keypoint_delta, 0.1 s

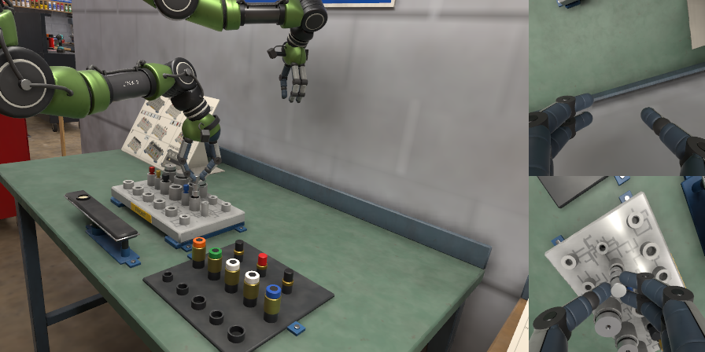R -138 310 893, -6 100 -3, -94 -6 -34, 7, tips 0 -14 145, 12 11 146, -12 10 146. L 87 128 1150, 0 100 0, -39 0 92, 53, tips 0 36 146, 12 -34 147, -12 -34 147. Base. Camera 440, 3 32 95, 100 -9 0

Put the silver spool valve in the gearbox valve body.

R499504500493499497507500502t500508497i500493497m500494498 L500500500498500504501500495t500501500i500500500m500499500 B500500500
